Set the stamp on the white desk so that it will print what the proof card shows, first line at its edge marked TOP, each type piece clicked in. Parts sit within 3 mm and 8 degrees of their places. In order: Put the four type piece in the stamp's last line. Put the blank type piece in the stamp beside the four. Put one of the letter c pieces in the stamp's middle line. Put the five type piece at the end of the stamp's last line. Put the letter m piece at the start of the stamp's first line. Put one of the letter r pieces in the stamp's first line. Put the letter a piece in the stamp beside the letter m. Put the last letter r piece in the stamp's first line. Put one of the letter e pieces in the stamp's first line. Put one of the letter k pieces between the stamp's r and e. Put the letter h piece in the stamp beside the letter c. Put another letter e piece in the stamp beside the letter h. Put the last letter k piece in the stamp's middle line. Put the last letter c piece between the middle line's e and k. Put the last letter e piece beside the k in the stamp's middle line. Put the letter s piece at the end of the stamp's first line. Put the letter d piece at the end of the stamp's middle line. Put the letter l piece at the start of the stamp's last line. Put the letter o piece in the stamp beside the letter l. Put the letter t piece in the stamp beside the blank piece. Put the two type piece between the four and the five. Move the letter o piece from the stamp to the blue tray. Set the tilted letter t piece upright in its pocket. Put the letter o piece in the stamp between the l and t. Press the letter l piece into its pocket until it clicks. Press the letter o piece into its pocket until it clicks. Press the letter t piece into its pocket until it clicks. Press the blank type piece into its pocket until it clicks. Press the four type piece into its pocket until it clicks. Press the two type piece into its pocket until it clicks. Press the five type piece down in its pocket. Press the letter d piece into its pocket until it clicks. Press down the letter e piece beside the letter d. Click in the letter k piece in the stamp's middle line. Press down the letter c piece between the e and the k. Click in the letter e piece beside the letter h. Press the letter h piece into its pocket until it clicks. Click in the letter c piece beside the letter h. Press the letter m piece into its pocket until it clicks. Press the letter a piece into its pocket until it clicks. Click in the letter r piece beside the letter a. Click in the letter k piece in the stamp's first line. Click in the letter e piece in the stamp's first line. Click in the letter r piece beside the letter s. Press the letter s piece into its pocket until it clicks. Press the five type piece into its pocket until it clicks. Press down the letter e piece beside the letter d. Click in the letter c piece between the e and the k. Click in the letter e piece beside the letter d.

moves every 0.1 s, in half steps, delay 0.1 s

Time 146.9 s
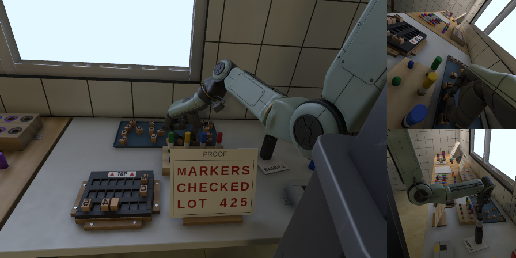C532 R499613412500600500401500517001t522541629i524570631m508552581r487549572e562548333

R500494500m500501497r500501497
R497482500
R485458502m500501498r500501498
R463440505498496499500
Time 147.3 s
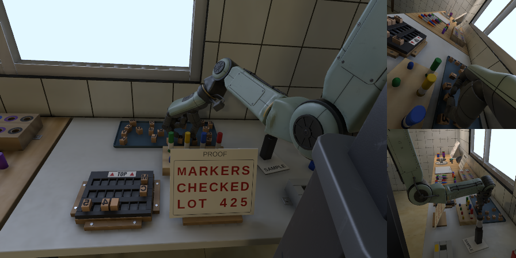C532 R499612412500600500401500517002t522541629i524570631m508553577r487550569e562548333

R424446505496494499500
R386460496496492499500
R376472468496488499500
R387480438496488499500
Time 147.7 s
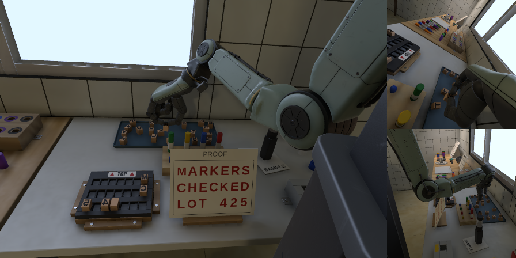C532 R483600412501600498401501513002t522541629i524570631m508554576r487551567e555546340

R416488405496490499500
R446492380497490500500
R476500367497490500500
R499504368497492500500
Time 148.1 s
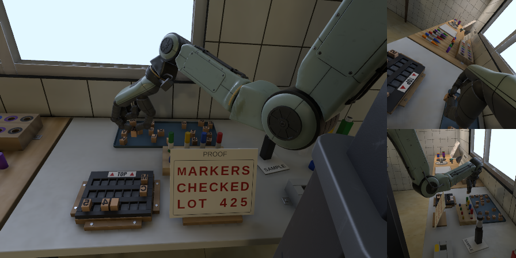C532 R464597393504600496400504504002t522541629i524570631m508554576r487551567e551546336

R515510377494492500500
R524514394494492500500
R523520422
R518522449497498500500
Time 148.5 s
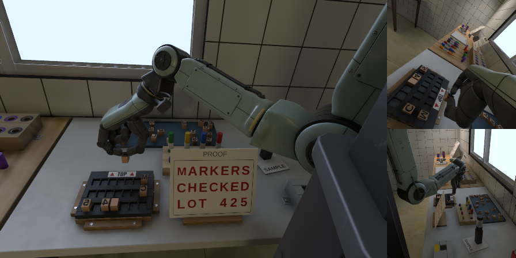C532 R465599369504600494400504499002t522541629i524570631m508554576r487551567e561549323

R511518475
R504510493
R500504500
hold
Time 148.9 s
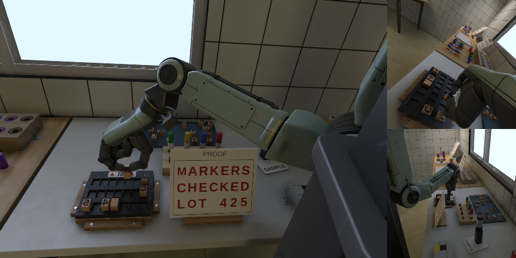C532 R469602359504600493400504497002t522541629i524570631m508554576r487551567e566549319

hold
R500500500
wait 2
R501504498506498500500
R503510497510496501500
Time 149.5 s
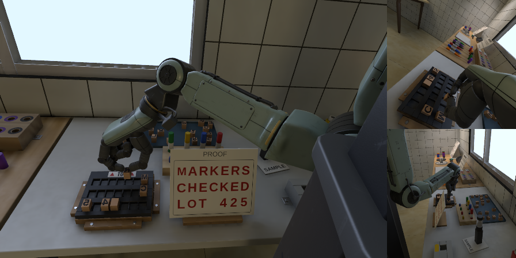C532 R468603359504600493400504497002t522541629i524570631m508554576r487551567e566549319

R503516497509496502500
R501520498
R500520500
R499516502
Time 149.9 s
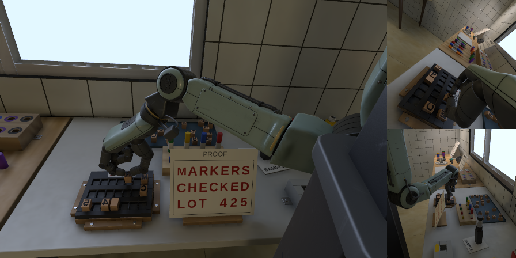C532 R469607359504600498400504495002t522541629i524570631m508554576r487551567e567549318

R500510500
R501506498
hold
R500502500
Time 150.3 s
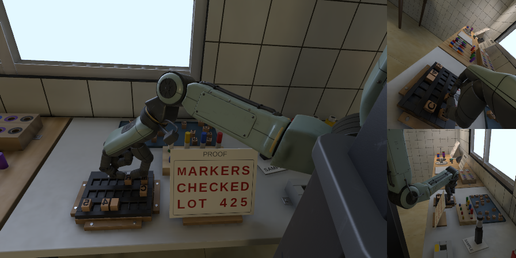C532 R469609359504600498400504495002t522541629i524570631m508554576r487551567e567549318

hold
hold
Rt500506498i501494497
Rt500502499i500498499
